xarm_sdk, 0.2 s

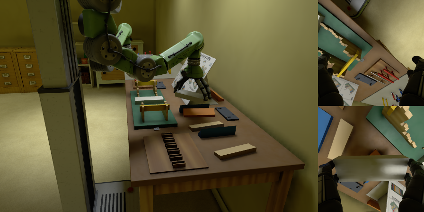R 468 21 898, 0 0 -100, -66 75 0, 126, tips 18 -86 139, 18 87 138, -18 87 139, -18 -87 138. L 177 417 927, 7 16 -98, -65 76 8, 126, tips 18 96 132, 18 -96 133, -18 -96 132, -18 96 133. Base. Camera 147 -983 1259, 14 92 -37, 99 -15 0
right.set_servo_cartesian([468.5, 21.1, 897.6, -179.9, 0.0, -138.4])
right.set_gripper_position(850)
right.move_thumb(18.2, -86.0, 138.9)
right.move_index(18.4, 87.1, 138.1)
right.move_middle(-18.4, 86.9, 138.6)
right.move_ring(-18.4, -86.7, 138.5)
left.set_servo_cartesian([176.6, 416.7, 927.3, 175.5, 9.1, -140.3])
left.set_gripper_position(850)
left.move_thumb(18.4, 95.7, 131.5)
left.move_index(18.4, -96.3, 132.7)
left.move_middle(-18.4, -96.4, 132.4)
left.move_ring(-18.4, 95.5, 132.8)
base.move(0.0, 0.0, 0.0)

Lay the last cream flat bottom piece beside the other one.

right.set_servo_cartesian([468.9, 21.2, 898.2, -180.0, 0.1, -138.4])
right.move_thumb(18.2, -78.3, 142.7)
right.move_index(18.4, 78.0, 142.4)
right.move_middle(-18.4, 74.2, 144.6)
right.move_ring(-18.4, -75.0, 144.0)
left.set_servo_cartesian([176.7, 416.7, 927.2, 175.5, 9.1, -140.3])
left.move_thumb(18.4, 95.7, 131.7)
left.move_index(18.4, -95.7, 132.8)
left.move_middle(-18.4, -95.7, 132.6)
left.move_ring(-18.4, 95.7, 132.3)
base.move(-1.0, 0.0, 0.0)
